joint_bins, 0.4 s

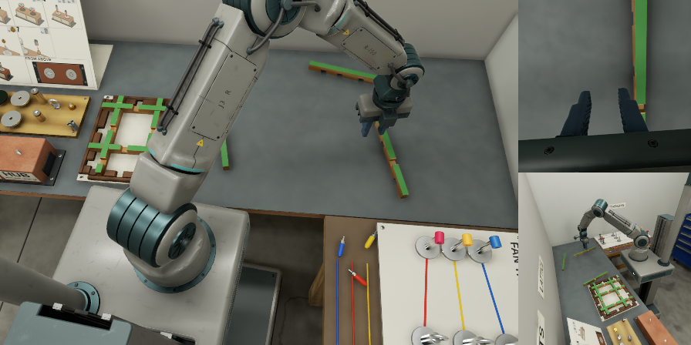R joints 21 49 -33 95 34 47 -88, 455 -380 942, 0 1 -100, 32 -95 -1, 31. Torso joints 609. Base. Camera -123 -218 1762, 45 10 -89, 19 -98 -2

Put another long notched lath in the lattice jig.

150 145 134 101 127 134 118 72 128 128 128 128
